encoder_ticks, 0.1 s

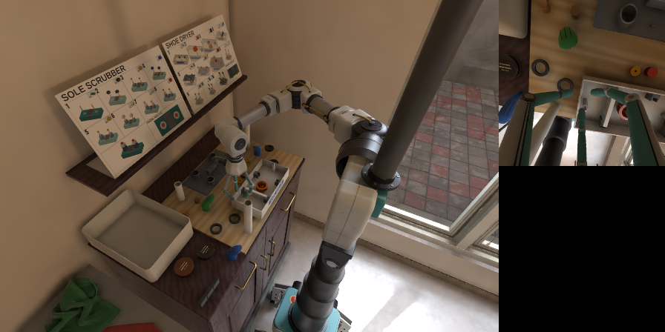R joints 83 42 -93 108 -96 84 -4, 435 -103 117, -2 1 -100, -35 -94 0, 42, tips 0 -27 199, 24 14 199, -24 14 199. Torso joints 495. Base. Camera 44 551 1019, 33 -64 -69, -89 -46 0
2996,2529,990,3272,958,3009,2005,42,0,-27,199,24,14,199,-24,14,199,495,0,0,2048

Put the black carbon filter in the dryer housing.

2987,2407,1001,3192,959,3026,2200,42,0,-27,200,24,14,200,-24,14,200,495,0,0,2048
